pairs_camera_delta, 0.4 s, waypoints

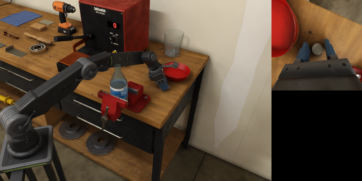R 149 -33 1238, 46 69 56, 2 62 -78, 46. Camera 767, 0 -78 -62

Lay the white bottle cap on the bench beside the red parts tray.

position x=-3 y=-18 z=-17 grip=+27
